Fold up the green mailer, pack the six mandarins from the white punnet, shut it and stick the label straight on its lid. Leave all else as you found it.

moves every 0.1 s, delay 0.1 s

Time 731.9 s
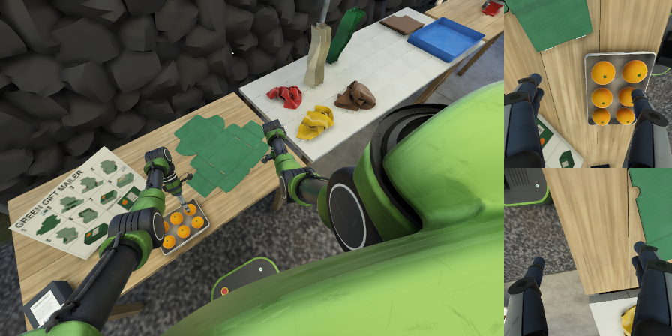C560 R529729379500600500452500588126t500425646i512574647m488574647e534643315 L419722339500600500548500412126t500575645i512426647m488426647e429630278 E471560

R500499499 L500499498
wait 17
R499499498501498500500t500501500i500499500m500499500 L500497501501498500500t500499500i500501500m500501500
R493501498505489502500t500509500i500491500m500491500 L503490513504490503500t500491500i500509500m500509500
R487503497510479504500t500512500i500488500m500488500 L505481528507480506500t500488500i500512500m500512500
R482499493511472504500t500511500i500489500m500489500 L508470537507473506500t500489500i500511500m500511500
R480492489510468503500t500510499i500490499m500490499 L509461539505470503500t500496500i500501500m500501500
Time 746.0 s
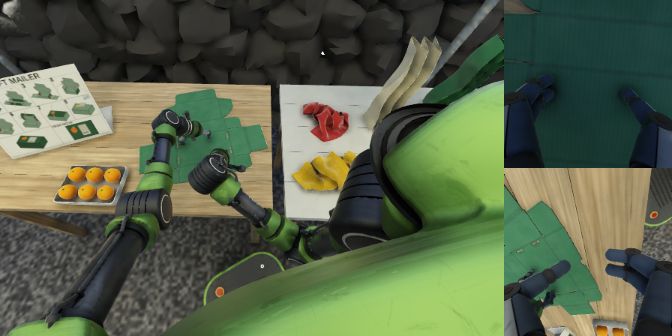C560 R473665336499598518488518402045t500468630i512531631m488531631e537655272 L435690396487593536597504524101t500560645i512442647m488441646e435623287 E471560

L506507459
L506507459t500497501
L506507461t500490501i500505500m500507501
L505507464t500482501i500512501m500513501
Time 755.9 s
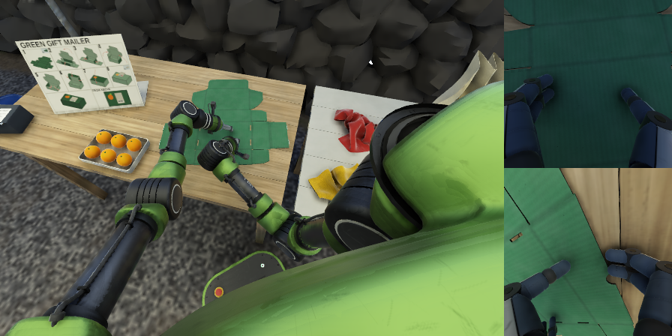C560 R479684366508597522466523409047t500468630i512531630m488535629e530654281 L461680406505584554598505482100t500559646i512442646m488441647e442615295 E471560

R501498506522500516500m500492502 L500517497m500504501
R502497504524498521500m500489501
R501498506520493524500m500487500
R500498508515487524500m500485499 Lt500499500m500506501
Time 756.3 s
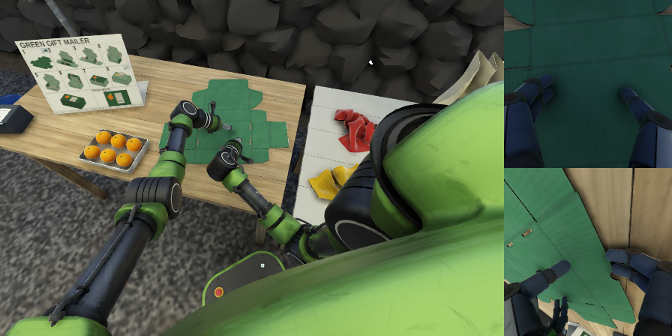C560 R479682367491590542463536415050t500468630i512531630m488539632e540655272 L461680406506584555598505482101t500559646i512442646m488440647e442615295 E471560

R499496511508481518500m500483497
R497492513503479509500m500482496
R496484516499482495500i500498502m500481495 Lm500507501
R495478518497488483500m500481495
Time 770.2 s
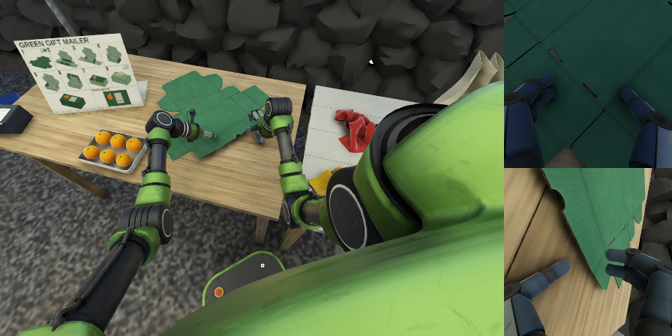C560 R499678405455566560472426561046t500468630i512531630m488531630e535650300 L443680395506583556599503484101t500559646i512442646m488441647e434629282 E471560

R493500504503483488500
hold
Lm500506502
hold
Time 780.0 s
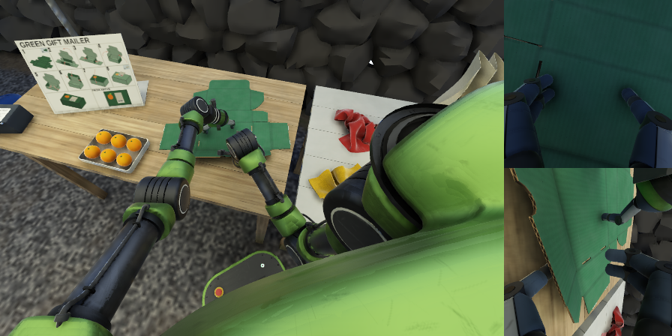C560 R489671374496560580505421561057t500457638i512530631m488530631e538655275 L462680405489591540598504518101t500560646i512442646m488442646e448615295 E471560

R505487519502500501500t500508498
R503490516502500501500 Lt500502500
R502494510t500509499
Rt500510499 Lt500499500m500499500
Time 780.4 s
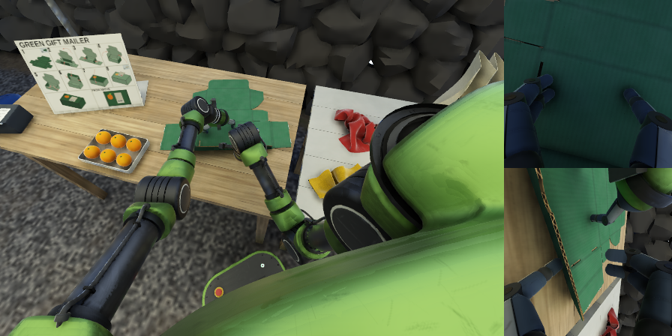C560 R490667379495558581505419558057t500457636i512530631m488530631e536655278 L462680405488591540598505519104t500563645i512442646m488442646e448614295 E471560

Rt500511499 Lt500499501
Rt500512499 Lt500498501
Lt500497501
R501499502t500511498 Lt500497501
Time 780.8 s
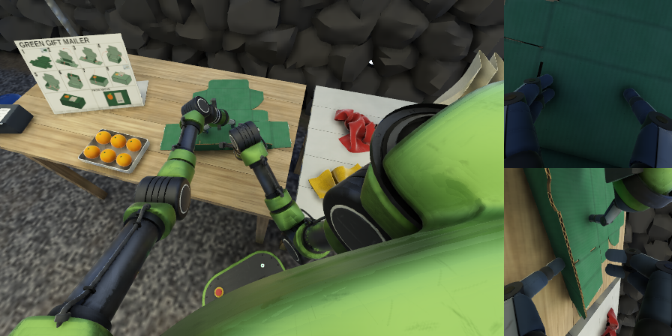C560 R490667380495558581506419558054t500460637i512530631m488530631e536655278 L462680405488591540598505519104t500563645i512442646m488442646e448614295 E471560

R503499508 Lt500496502m500499501
R506499517500499499500 Lt500496502
R507500524499499499500t500509499 Lt500495502
R507502527499499499500t500507500
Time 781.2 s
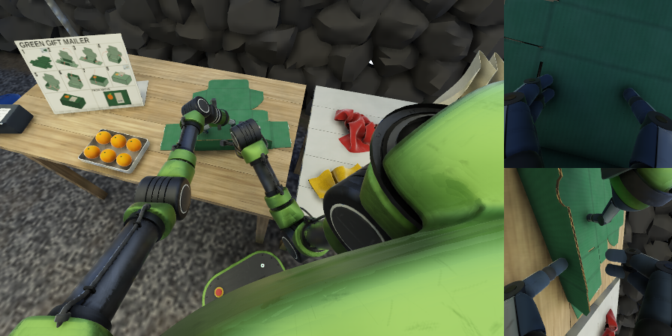C560 R491666384495558581505419558049t500464636i512530631m488530631e535654281 L462680405488591540598505519103t500562645i512442646m488442647e448614295 E471560

R505506528498499498500 Lt500494501
R502509527498499498500t500503500
R500513525497499498500t500501501 Lt500493501
R499516523496498498500t500498501
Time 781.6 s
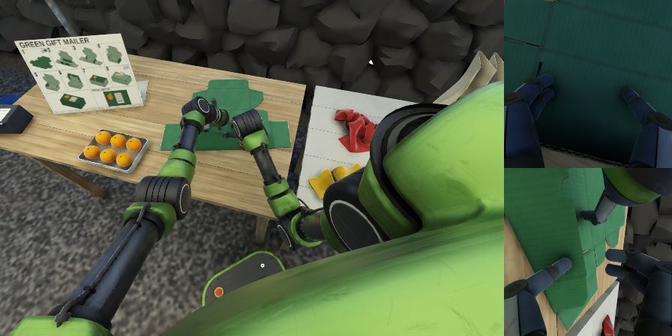C560 R492668392495560580503420561045t500468635i512530631m488530631e532653287 L462680405488591540598505519103t500561645i512442646m488441647e448614295 E471560

R500514518t500496502 Lt500493502m500501500
R500512514t500494503 Lt500493502m500501499
Rt500491504 Lt500493502
Rt500489504 Lt500492502m500501499
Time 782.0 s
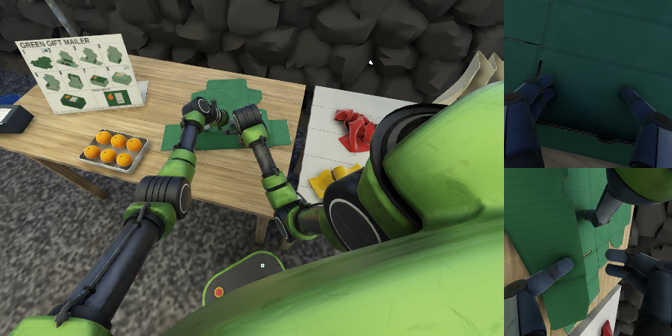C560 R492670396495564577501423564043t500471634i512530631m488530631e530652293 L462680406488591540598505520102t500561645i512442646m488442647e448614296 E471560

Rt500487505
R499508507t500486505
R500496507504499501500t500484505 Lt500492502
R500480507507498502500t500483505
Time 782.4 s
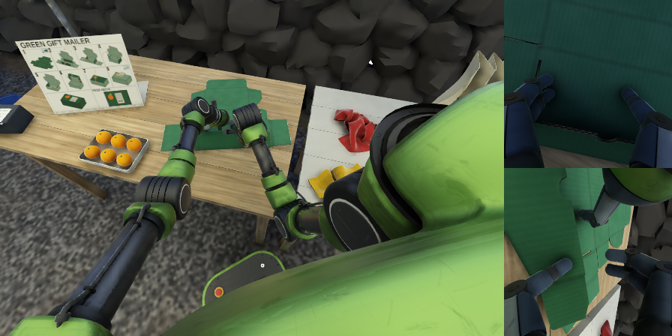C560 R492670396495564577500423564045t500469635i512530631m488530631e530652293 L462680406488591540598504519101t500560645i512442646m488442646e448614296 E471560

R500466506510497503500t500484504
R501459504511497504500 Lm500500501
R507464491511495501500t500498501 Lt500492502
R515476476511492498500t500502500
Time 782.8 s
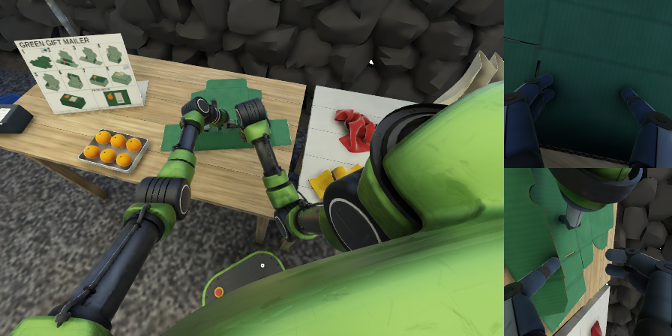C560 R492657397490555583501417555062t500451639i512530631m488530631e531652292 L463680405489591540598504518100t500559645i512442646m488442646e448615295 E471560

R524491463509488493500t500504500
R530501456506486491500t500508497
R532511456502485489500t500511494
R530520459498485488500t500511491
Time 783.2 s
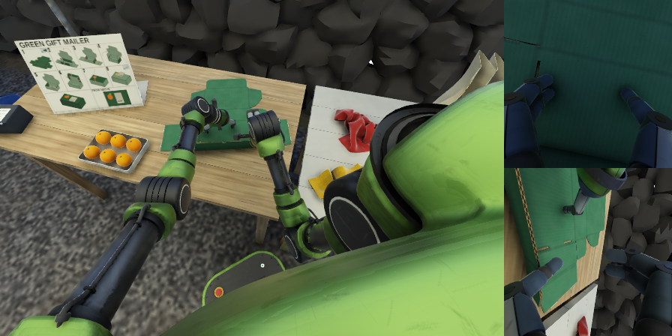C560 R502654382480548585484412546054t500459637i512530631m488530631e539655274 L462680405489591540598504518100t500559646i512442646m488442647e448614295 E471560

R526532471494486489500t500509493
R521542485490488491500 Lm500501500
R515549503487490491500t500503498
R511550515486491491500
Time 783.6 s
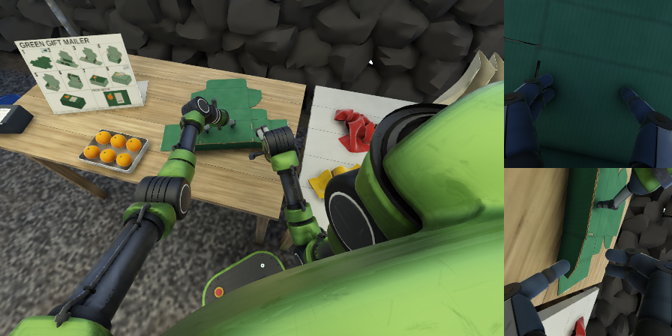C560 R510665375474557578468419549046t500467630i512530631m488530631e543655265 L462680405488591540598504518100t500559646i512442646m488442647e448614295 E471560

R506536516489493493500
R503519509
hold
Lm500502500
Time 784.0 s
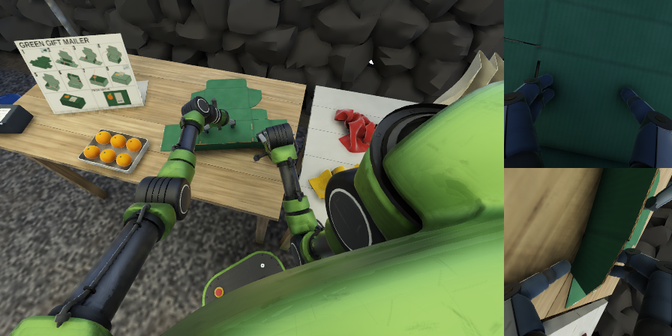C560 R512677378473568568458428555045t500468629i512530631m488530631e541655271 L462680405489591540598504518100t500559646i512442646m488442646e448614295 E471560

R500500501
hold
R499498506501496498500 Lm500502501
R497495512502490496500
R495493520503482492500
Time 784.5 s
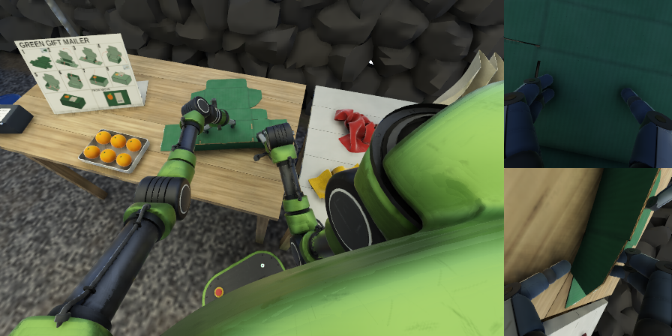C560 R512677379472568568457428554045t500468629i512530631m488530631e541655272 L462680405489591540598504518100t500559646i512442646m488442646e448614295 E471560

R492492525503476487500
R487493528502473483500
R481494527501472482500
R475495523500471482500
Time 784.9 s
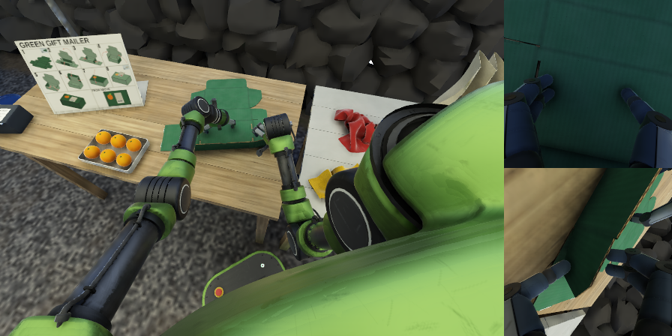C560 R508674388464571561432436535045t500468629i512530631m488530631e537654285 L462680405488591540598505518100t500559646i512442646m488442647e448614295 E471560

R470495518500471483500 Lt500493501
R467496511501472484500 Lm500502500
R465497503502472486500
R465499494503473488500
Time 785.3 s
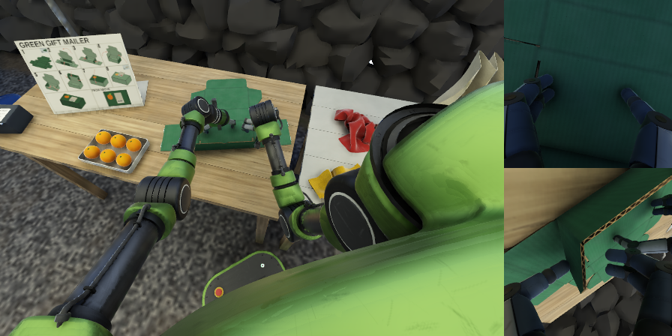C560 R499673393461578549414450510045t500468629i512530631m488530631e533652292 L462680405488591540598505518100t500559645i512442646m488442647e448614295 E471560

R467500487504475490500 Lt500493502
R470502481501481495500t500501500
R472503478497489499500
R475506476492498504500
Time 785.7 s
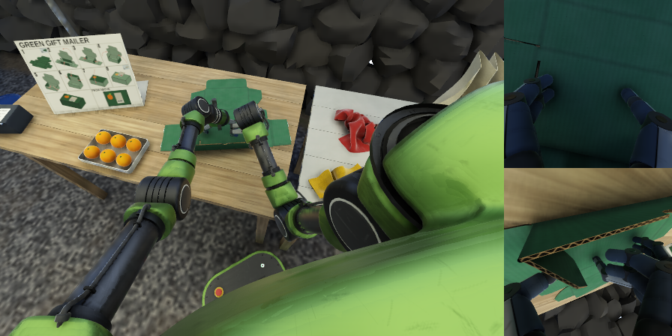C560 R487673389457582539410462481045t500468629i512530631m488530631e530652292 L462680405488591540598505518100t500559645i512442646m488442646e448614295 E471560

R479509474488504507500
R486508480490505506500
Rt500501500
R498501497498501501500
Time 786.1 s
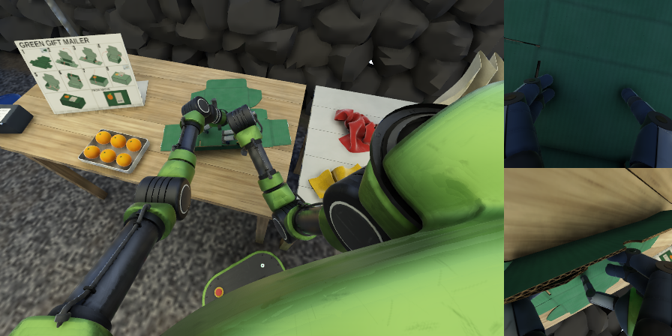C560 R479675380452583530412454487045t500468630i512530631m488530631e529652291 L462680405488591540598505518100t500559645i512442646m488442646e448614295 E471560

Lt500492503
Rt500501500
R500500500
R500486503505497503500
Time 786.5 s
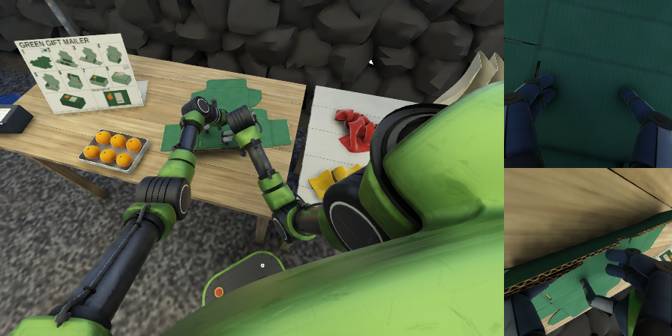C560 R479675380452583529412454487045t500468630i512530631m488530631e529652291 L462680405489591540598504518100t500559646i512442646m488442646e448615295 E471560

R501467506511493506500
R502454507513492509500
R503451505511495511500
R504461506505505515500 Lt500493501
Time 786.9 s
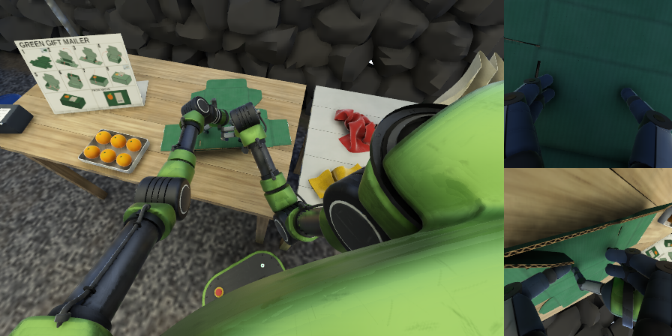C560 R479666381445577534416451477044t500469630i512530631m488530631e531652290 L463680405489591540598504518100t500559646i512442646m488442646e448615295 E471560

R505473508499515520500t500499500 Lm500501501
R506484511495522523500
R507489512493526523500
R507492512493528522500
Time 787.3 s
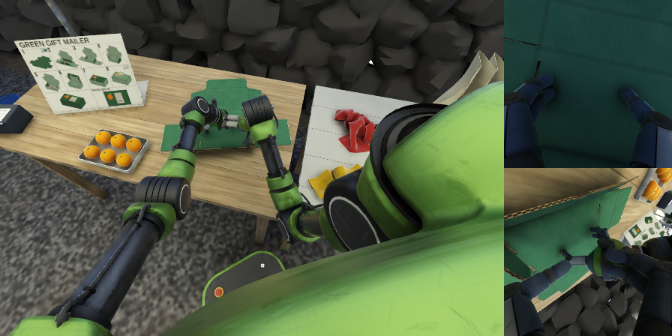C560 R481654385435561545429431490045t500468630i512530631m488530631e533653290 L462680405488591540598505518100t500559646i512442646m488442647e448614295 E471560

R507494512492528522500
R506496512491528521500
R506497513489528521500
R507500514487527521500 Lm500501500
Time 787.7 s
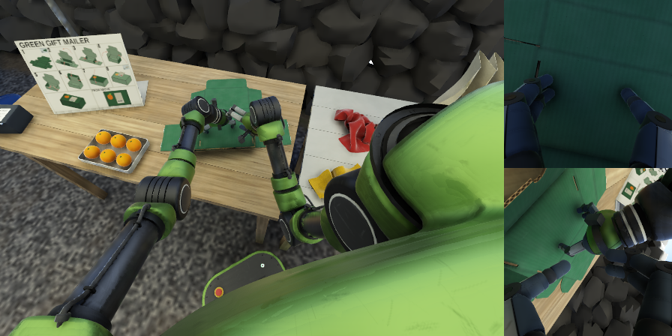C560 R483651390439549562452415520045t500468630i512530631m488530631e534653289 L462680405488591540598505518100t500559646i512442646m488442647e448614295 E471560

R508503516486527521500
R509506518485527520500
R511508519484527519500
R512510521483527517500
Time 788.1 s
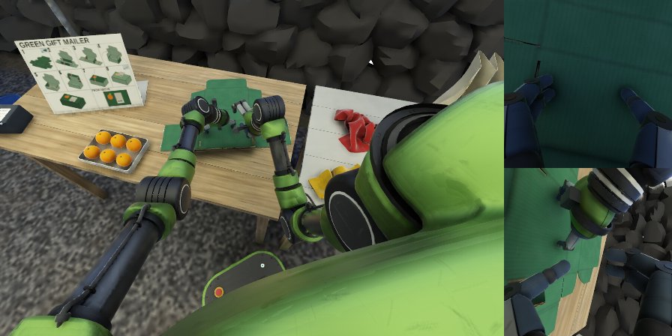C560 R486652395448546572481412543045t500468630i512530631m488530631e534653291 L462680405488591540598505518100t500559646i512442646m488442647e448614295 E471560

R513511522482526516500 Lm500501500
R513513524481526515500
R513515524479526514500
R512516523478526514500
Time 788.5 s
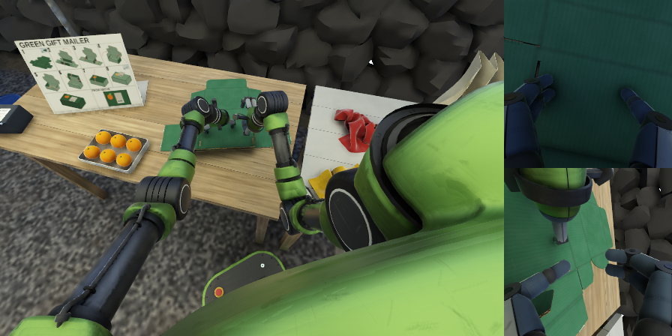C560 R491656403463553576516423562045t500468630i512530631m488530631e534651297 L462680405489591540598504518100t500559646i512442646m488442647e448614295 E471560

R512517522477526513500
R513517522477525512500
R514516522476525511500
R515516522475524510500
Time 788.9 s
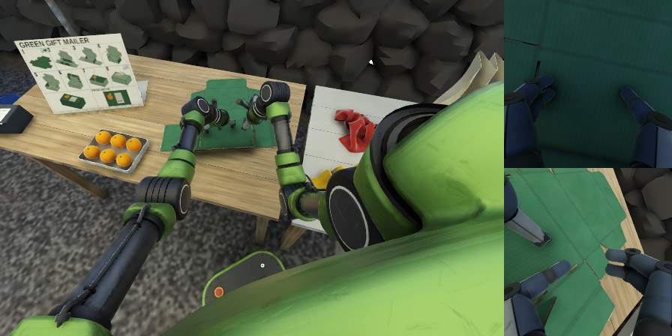C560 R496662411476569569549448570045t500468630i512530631m488530631e534647307 L462680405489591540598504518100t500559645i512442646m488442647e448615295 E471560

R516517521474524509500
R516517521473524509500
R517517520474524508500
R517515520474524508500
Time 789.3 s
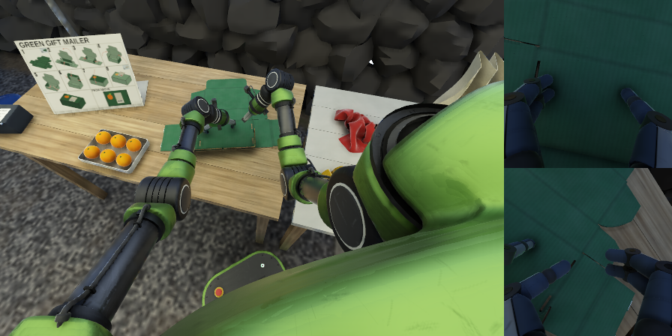C560 R502668418485586549574477563045t500468630i512530631m488530631e534641319 L463680405489591540598504518100t500559645i512442646m488442647e448615294 E471560

R517514518475524508500
R517514517475525509500
R516514516475525509500
R517513515475525509500 Lt500494501
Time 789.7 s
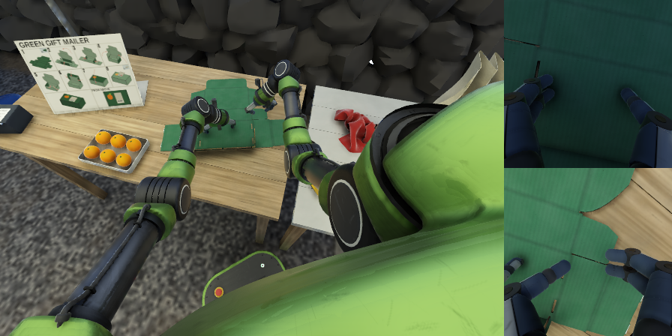C560 R508674424486596524591503541045t500468630i512530631m488530631e537631332 L463680405489591540598504518100t500559645i512442646m488442647e448615294 E471560

R516512513476525508500
R512509509483519505500
R506505504 Lt500494502
R501502501498503501500
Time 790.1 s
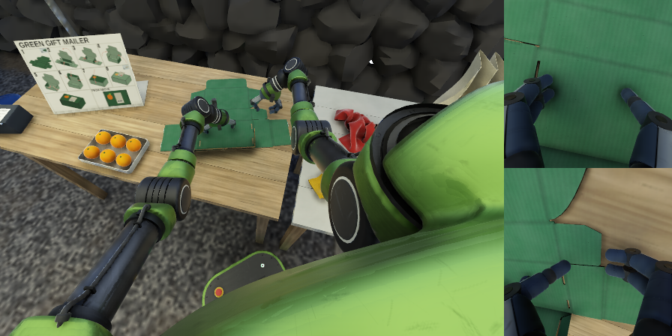C560 R514679428480598499598520507045t500468630i512530631m488530631e542618344 L462680404488591540598505518100t500559645i512442646m488442646e447615294 E471560

hold
hold
R499507500 Lt500494502
R498513500
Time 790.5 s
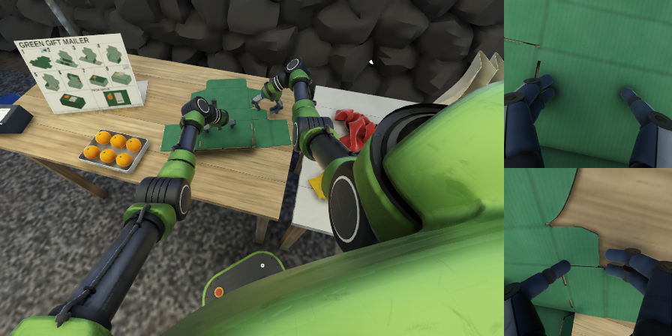C560 R514679428479598499598521506045t500468630i512530631m488530631e542618344 L462680405488591540598505518100t500559645i512442646m488442646e448615294 E471560

R496516500
R494514500
R492510499500500501500
R490506499500500502500
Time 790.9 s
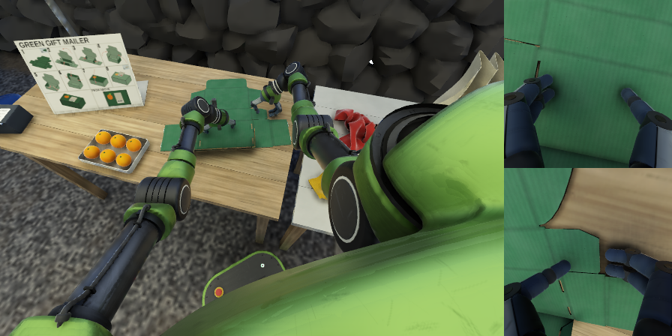C560 R513684428479598499598521506045t500468630i512530631m488530631e541617345 L462680405489591540598504518100t500559645i512442646m488442646e448615294 E471560

R488504499500500503500
R488502499499500505500
R491498499499500507500m500500501
R494493499499500507500i500498501
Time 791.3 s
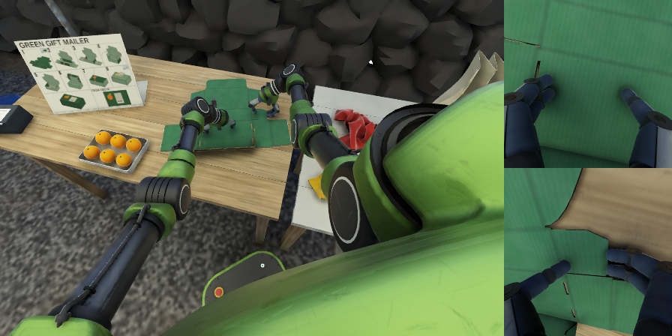C560 R509684429475597499597525505048t500468630i512533630m488533630e541616347 L462680405489591540598504518099t500558646i512442646m488442647e447615295 E471560

R493488498500500502500m500496501
R491483498500500496500i500495500m500494500
R486480498501499492500i500493499m500493499 Lt500496501
R482479498500499491500i500491499m500491499
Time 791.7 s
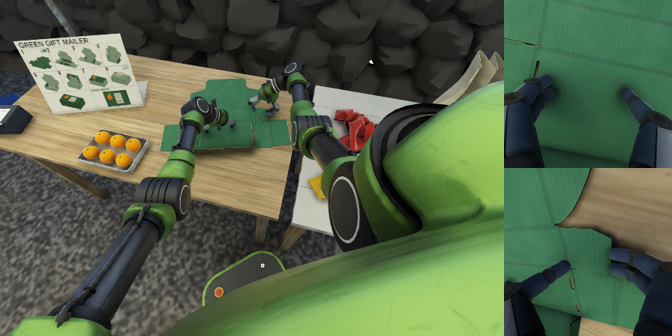C560 R508679428475597499597525505051t500468630i512536632m488536632e539618344 L462680404489591540598504518099t500558646i512442646m488442647e447615294 E471560

R478479497i500490498m500490498
R474480497500500500500i500489498m500489498 Lt500498501
R471483497499500508500i500488497m500488497
R468489497499500513500m500488498
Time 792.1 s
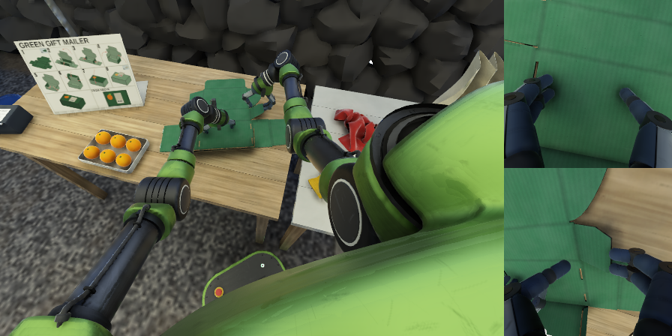C560 R502670429481598500598519506049t500468630i512534631m488535631e535619344 L462680405489591540598504518098t500557646i512442646m488442647e447615295 E471560

R465500496498500512500i500490499m500489499 Lt500499501
R464510497499500508500m500495501 Lt500499501
R465520497499500501500i500502503m500501503 Lm500499500
R468527497500500494500i500507505m500506505 Lt500498501
